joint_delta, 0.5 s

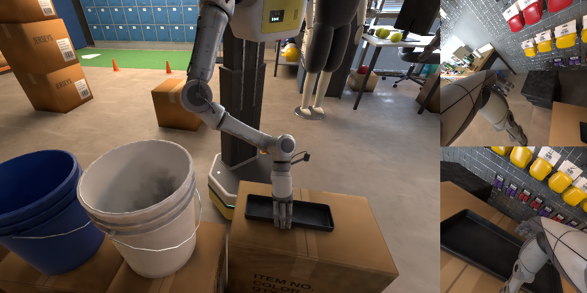R joints 16 37 -66 85 -8 -68 121, 519 -289 590, 8 8 -99, 70 -71 0, 104, tips 8 -19 129, 25 120 130, 7 120 131, -11 120 127. L joints 95 31 -74 81 -117 79 -108, 680 -52 1096, 0 0 -100, -100 0 0, 104, tips 9 10 133, 25 -112 135, 6 -113 135, -11 -113 131. Torso joints 762. Camera 808 -735 1231, -68 43 -59, 54 84 -2

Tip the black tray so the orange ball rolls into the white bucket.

R496534527600522436465500t500501500i500500500m500500500r499501500
